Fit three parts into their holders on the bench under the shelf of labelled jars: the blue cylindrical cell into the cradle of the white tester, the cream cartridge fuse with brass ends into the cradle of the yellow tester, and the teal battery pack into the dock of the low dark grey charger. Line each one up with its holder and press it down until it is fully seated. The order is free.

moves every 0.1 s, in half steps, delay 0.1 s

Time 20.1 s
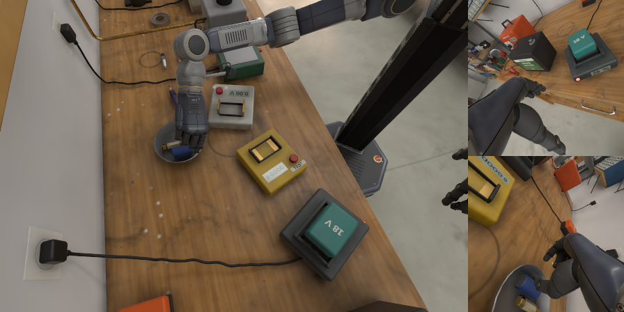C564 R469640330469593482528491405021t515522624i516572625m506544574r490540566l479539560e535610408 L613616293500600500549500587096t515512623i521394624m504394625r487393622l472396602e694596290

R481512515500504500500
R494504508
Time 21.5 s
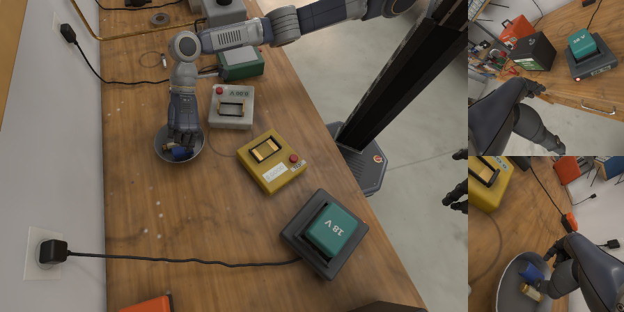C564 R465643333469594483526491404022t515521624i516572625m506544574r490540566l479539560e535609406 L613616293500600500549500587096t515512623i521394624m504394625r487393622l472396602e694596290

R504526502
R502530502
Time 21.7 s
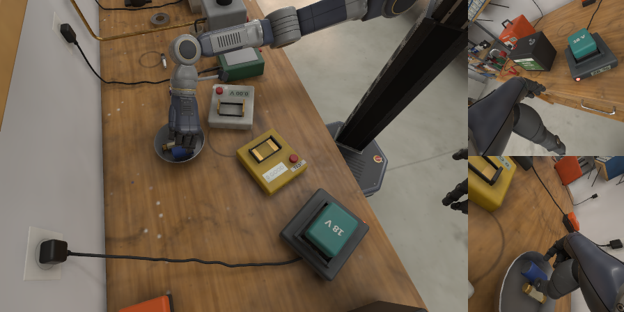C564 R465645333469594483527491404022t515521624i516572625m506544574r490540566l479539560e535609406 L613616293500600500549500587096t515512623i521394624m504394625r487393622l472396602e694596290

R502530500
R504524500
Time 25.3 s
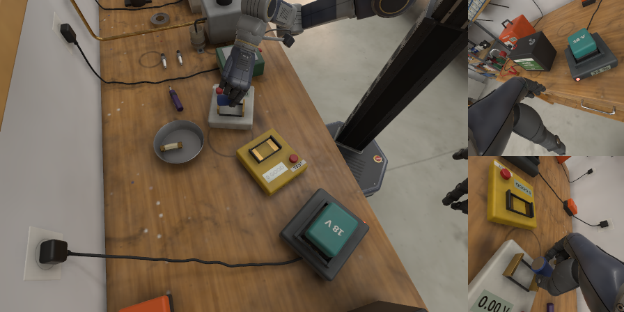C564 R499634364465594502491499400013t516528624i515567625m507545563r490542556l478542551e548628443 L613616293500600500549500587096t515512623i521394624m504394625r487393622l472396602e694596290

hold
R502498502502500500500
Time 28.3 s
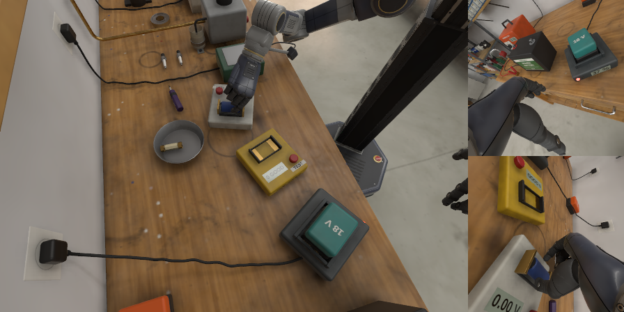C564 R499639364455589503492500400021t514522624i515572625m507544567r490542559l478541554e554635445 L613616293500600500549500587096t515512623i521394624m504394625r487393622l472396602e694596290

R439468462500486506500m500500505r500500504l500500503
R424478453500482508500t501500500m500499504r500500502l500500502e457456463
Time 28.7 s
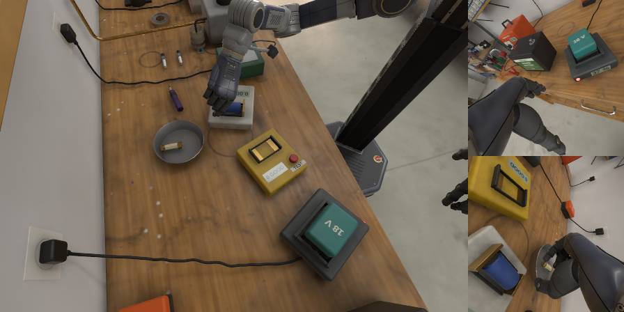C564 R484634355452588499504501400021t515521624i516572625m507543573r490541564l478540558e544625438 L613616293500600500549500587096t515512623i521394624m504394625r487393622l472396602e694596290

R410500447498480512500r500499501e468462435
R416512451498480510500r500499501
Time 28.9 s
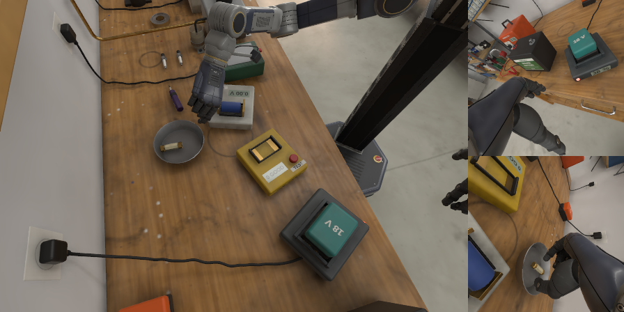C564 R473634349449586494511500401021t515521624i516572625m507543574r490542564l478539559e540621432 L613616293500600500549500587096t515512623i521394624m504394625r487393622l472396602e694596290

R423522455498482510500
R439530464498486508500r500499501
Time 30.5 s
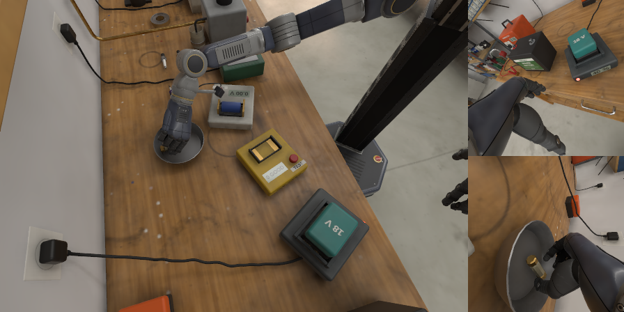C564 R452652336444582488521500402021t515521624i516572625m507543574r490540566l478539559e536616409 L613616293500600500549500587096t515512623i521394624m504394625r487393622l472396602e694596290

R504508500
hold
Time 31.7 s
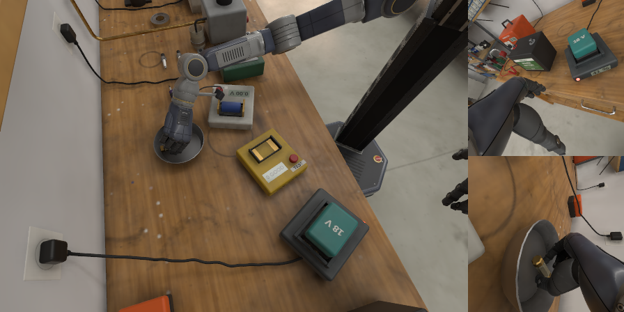C564 R452655336444582488521500402011t515527624i516564625m507543574r490540566l478539559e537617409 L613616293500600500549500587096t515512623i521394624m504394625r487393622l472396602e694596290

Ri500495500
Rt499504500i500495500
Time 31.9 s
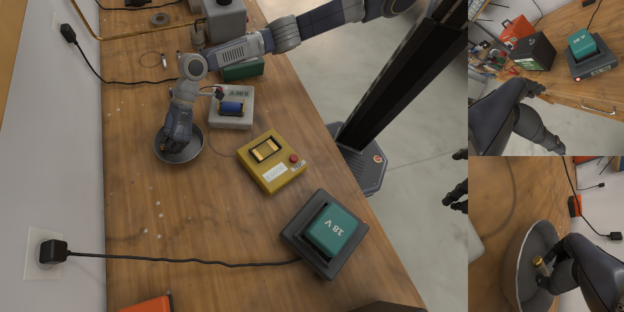C564 R452655336444582488521500402008t515529624i516562626m507543574r490540566l478539559e537617409 L613616293500600500549500587096t515512623i521394624m504394625r487393622l472396602e694596290

Rt500501500i500497499
Rt500506498i501493497m500500499r500500499l501500499
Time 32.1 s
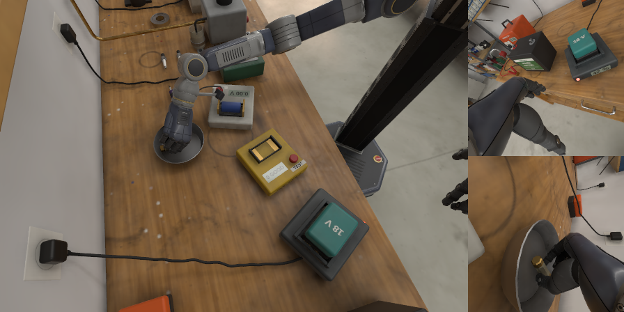C564 R452655336444582488521500402007t515530625i515561626m507543574r490540566l478539559e537617409 L613616293500600500549500587096t515512623i521394624m504394625r487393622l472396602e694596290

Rt501511497i502489496m500500497r500500497l501500497
R502496502t501513496i502489496
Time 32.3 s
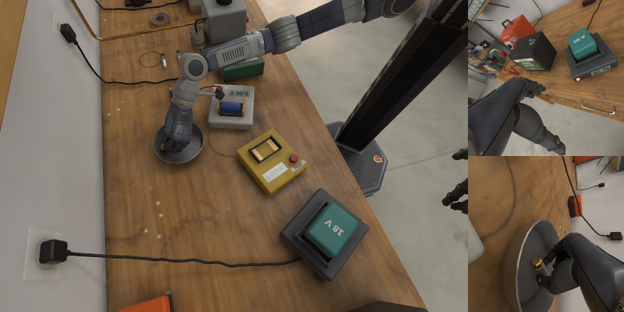C564 R452655336444582488521500402007t515530624i516559625m507543574r490540566l479539559e537617409 L613616293500600500549500587096t515512623i521394624m504394625r487393622l472396602e694596290

R502488500t501513496i502489496m500500497r500500497
R506478500m500500497r500500497l500500498
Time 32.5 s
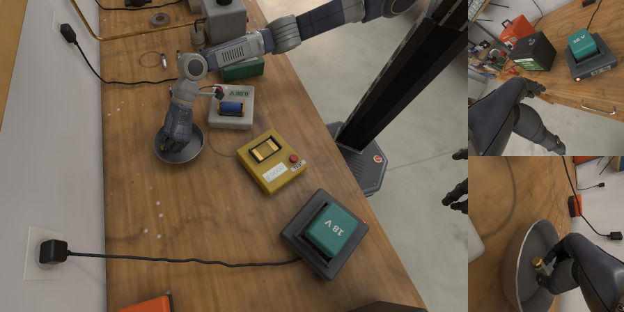C564 R452654336444582488521500402006t515531624i516559625m507543571r490540564l479540557e537617409 L613616293500600500549500587096t515512623i521394624m504394625r487393622l472396602e694596290

R514462500500498500500i502488496m500500497l501500498
R524448501500496500500t501512497m500500497r500500497l501501498e493488520
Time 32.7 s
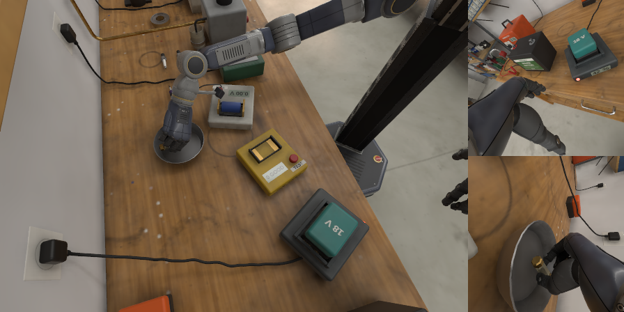C564 R453652336444582488521500402005t515531624i516559625m507543570r490540562l479540556e537616409 L613616293500600500549500587096t515512623i521394624m504394625r487393622l472396602e694596290

R544442498500494500500m500500497r500500497l500501498
R566442496500490500500
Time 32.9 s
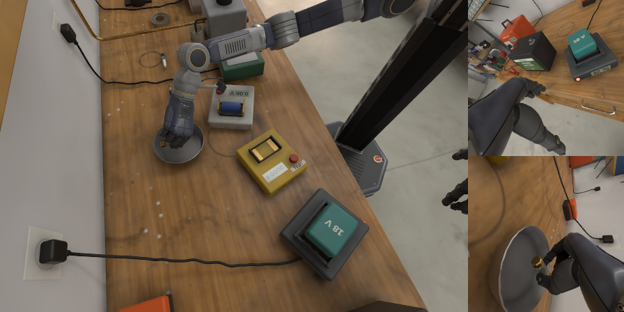C564 R456646335444582487523500403006t515531624i516559625m507543568r490540560l479540554e536615411 L613616293500600500549500587096t515512623i521394624m504394625r487393622l472396602e694596290

R586454495500486500500m500500497r500501497l500500498
R600466493500484500500
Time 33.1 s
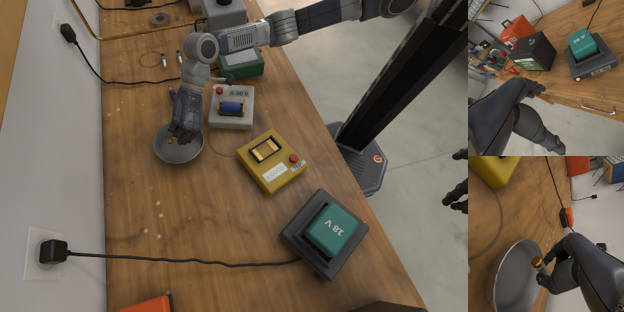C564 R464640335444582485527500404006t515531624i516559625m507543566r490540559l479541553e536616416 L613616293500600500549500587096t515512623i521394624m504394625r487393622l472396602e694596290

R610480492500482500500m500501497l500501498e515530535
R614490490500480498500e515526531
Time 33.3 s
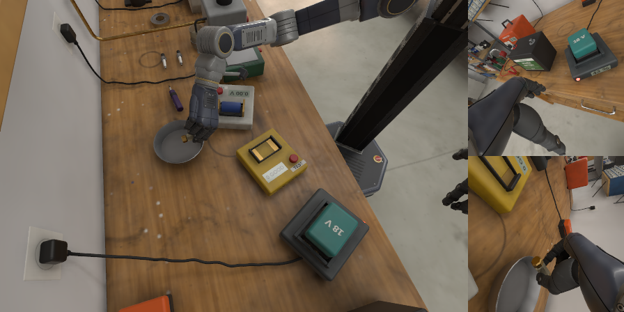C564 R475637334445581481533500406006t515531624i516559625m507544565r490541557l479540552e538620420 L613616293500600500549500587096t515512623i521394624m504394625r487393622l472396602e694596290

R614498490500480498500r500501499
R614500490500482500500
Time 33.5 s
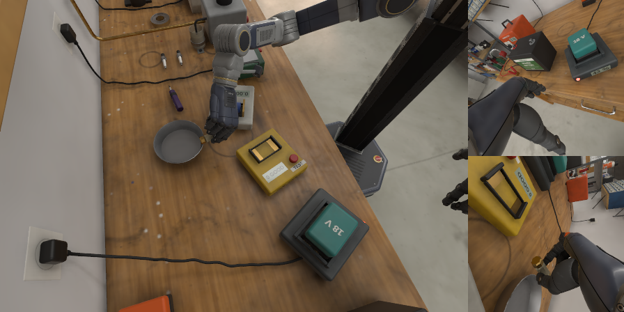C564 R488636332447581477540500408006t515531624i516559625m507544563r490541557l478541551e540623425 L613616293500600500549500587096t515512623i521394624m504394625r487393622l472396602e694596290

R612504492500482498500
R606508492500482498500r499502499e518526513
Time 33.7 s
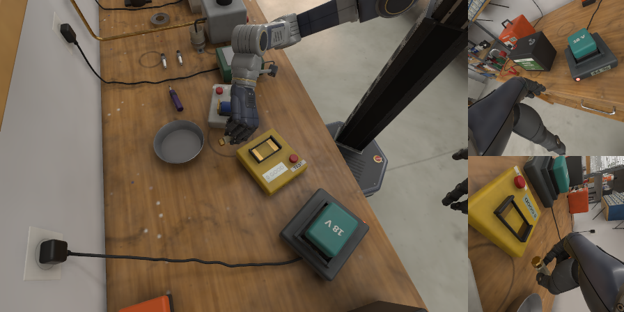C564 R500636331448581473546500411006t515531624i516559625m507545563r490542556l478542551e542627427 L613616293500600500549500587096t515512623i521394624m504394625r487393622l472396602e694596290

R594510491500484500500
R576512495500486500500
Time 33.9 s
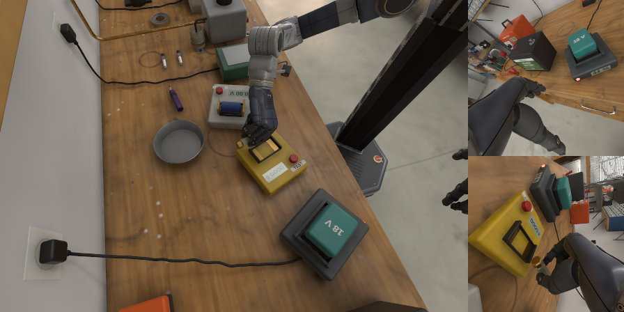C564 R512637330450581470552500414006t515531624i516559625m507545563r490543556l478542551e544630429 L613616293500600500549500587096t515512623i521394624m504394625r487393622l472396602e694596290

R552512496500490498500
R532508497
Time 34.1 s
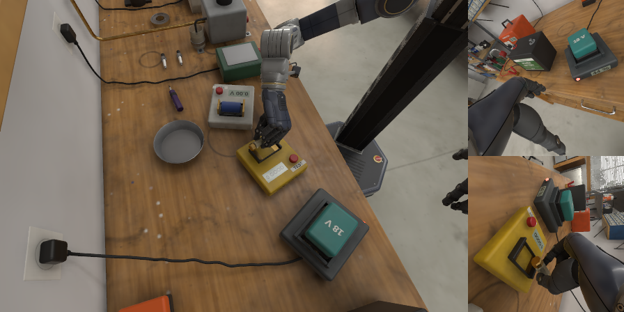C564 R519639329452581468556500417006t515531624i516559625m507545563r490543556l478542551e546633429 L614616293500600500549500587096t515512623i521394624m504394625r487393622l472396602e694596290

R516502499
R506500500500498500500
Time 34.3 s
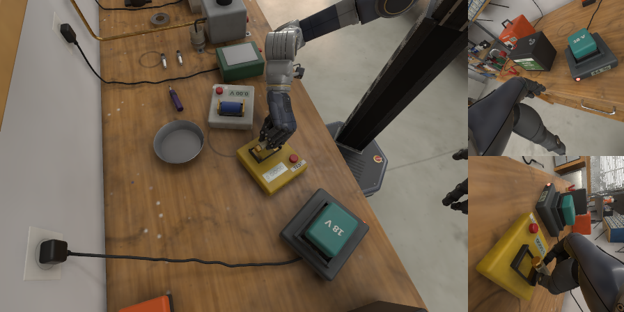C564 R522640329452582467556500417006t515531624i516559625m507545563r490543556l478542551e547634429 L613616293500600500549500587096t515512623i521394624m504394625r487393622l472396602e694596290

R502498502
hold
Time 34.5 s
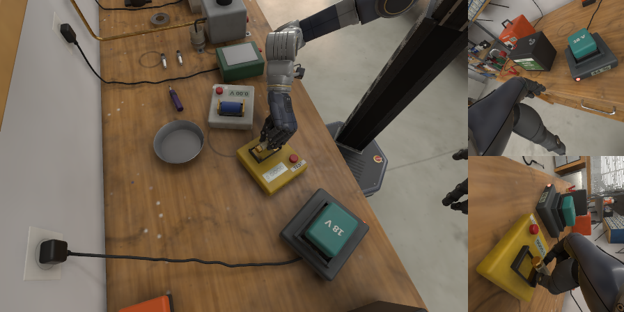C564 R522640329453582467557500418006t515531624i516559625m507545563r490543556l478542551e547634429 L613616293500600500549500587096t515512623i521394624m504394625r487393622l472396602e694596290

hold
hold
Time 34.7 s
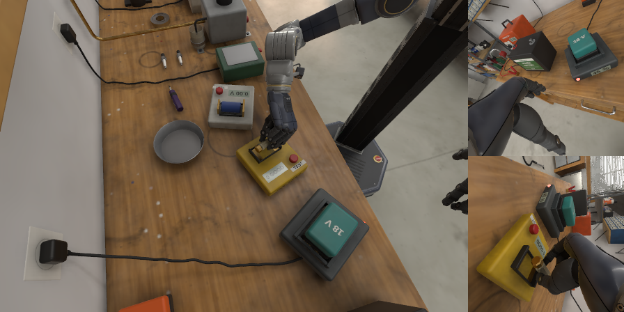C564 R522640329453582467557500418006t515531624i516559625m507545563r490543556l478542551e547634429 L613616293500600500549500587096t515512623i521394624m504394625r487393622l472396602e694596290

Rt502512496i501489496
R500500500
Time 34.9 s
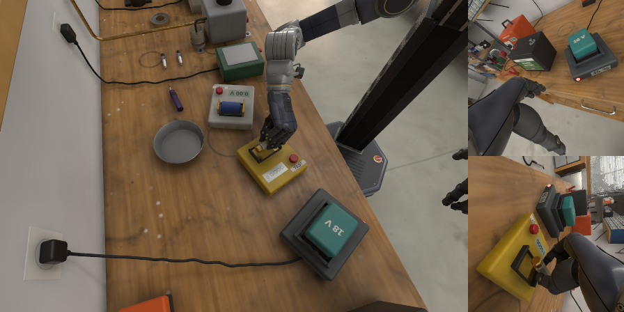C564 R522640329453582467557500418006t515531624i516559625m507545563r490543556l478542551e547634429 L613616293500600500549500587096t515512623i521394624m504394625r487393622l472396602e694596290

hold
hold
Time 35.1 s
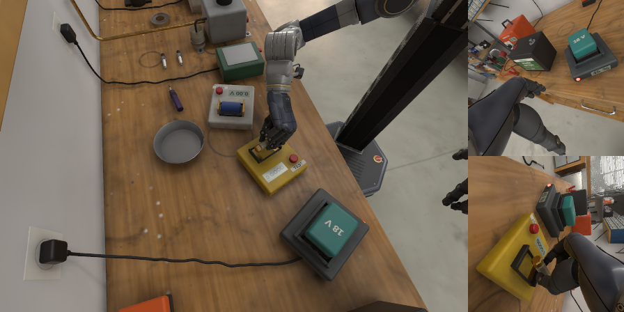C564 R521640329453582467557500418006t516531624i516560625m507545563r490543556l478542551e547634429 L613616293500600500549500587096t515512623i521394624m504394625r487393622l472396602e694596290

R504498502
hold
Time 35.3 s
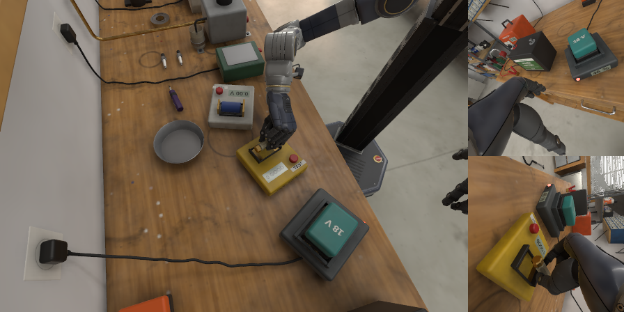C564 R521640329453582467557500418006t516531624i516560625m507545563r490543556l478542551e547634429 L613616293500600500549500587096t515512623i521394624m504394625r487393622l472396602e694596290

hold
R504500502
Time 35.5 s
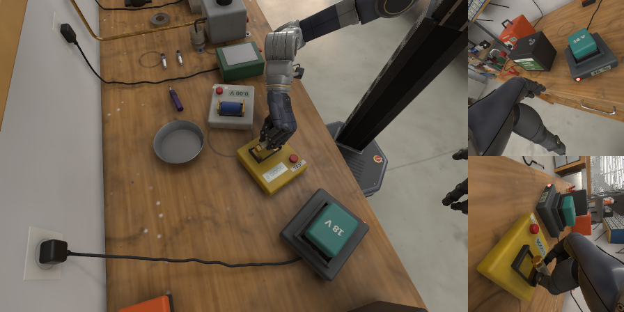C564 R522640329453582467557500418006t516531624i516560625m507545563r490543556l478542551e547634429 L613616293500600500549500587096t515512623i521394624m504394625r487393622l472396602e694596290

R504504502500498500500
R504506502500496500500
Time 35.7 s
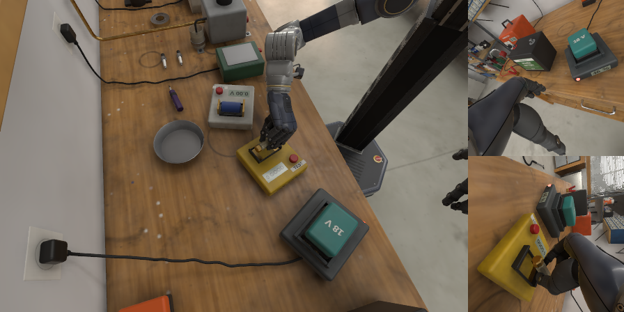C564 R522640329453582467557500418006t516531624i516560625m507545563r490543556l478542551e547634429 L613616293500600500549500587096t515512623i521394624m504394625r487393622l472396602e694596290

R504512502500496500500
R504518502
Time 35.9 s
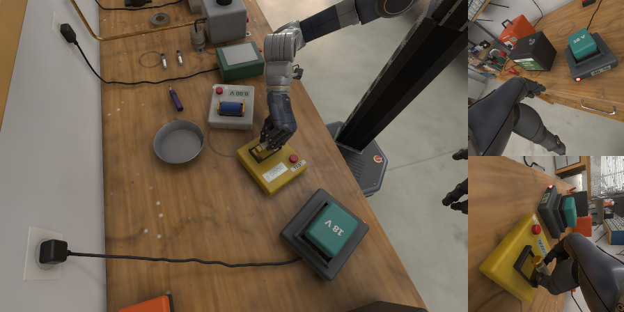C564 R522641329453582466559500419006t516531624i516560625m507545563r490543556l478542551e548635430 L613616293500600500549500587096t515512623i521394624m504394625r487393622l472396602e694596290

R504520500
R502520500
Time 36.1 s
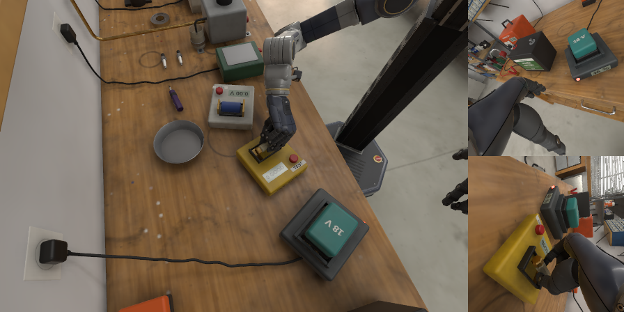C564 R522644329454582466559500419006t516531624i516560625m507545563r490543556l478542551e549636430 L613616293500600500549500587096t515512623i521394624m504394625r487393622l472396602e694596290

R502516502
R502508502
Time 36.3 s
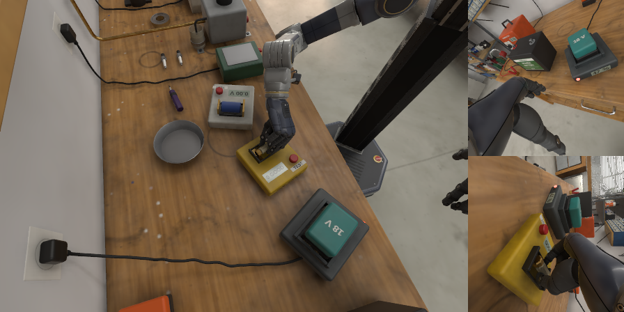C564 R522646329454582466559500419006t516532624i516560625m507545563r490543556l478542551e550637430 L613616293500600500549500587096t515512623i521394624m504394625r487393622l472396602e694596290

R502506502
hold
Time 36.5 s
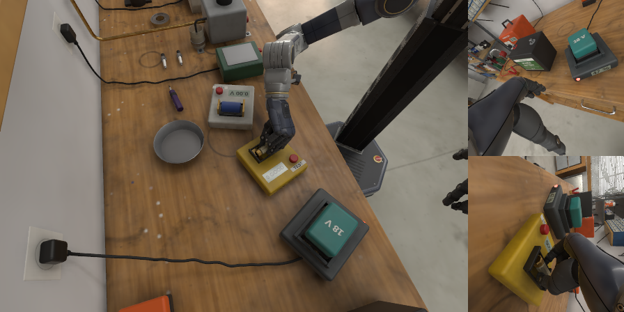C564 R522646329453581466559500419005t515532623i516560625m507545563r490543556l478542551e550638430 L614616293500600500549500587096t515512623i521394624m504394625r487393622l472396602e694596290

hold
R502502500t501505499i501494499
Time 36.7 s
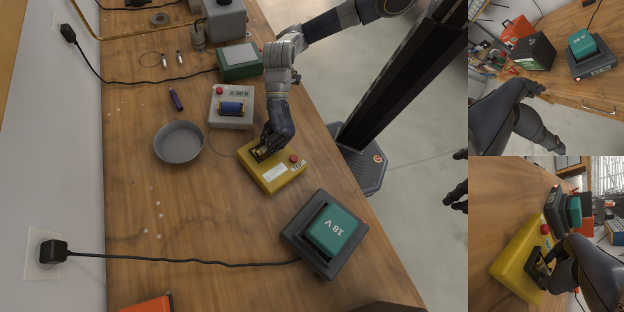C564 R522646329453581465559500419005t515532623i516560625m507545563r490543556l478542551e550638430 L614616293500600500549500587096t515512623i521394624m504394625r487393622l472396602e694596290

R502498500t500499500i500499500
Rt500498500i500502500
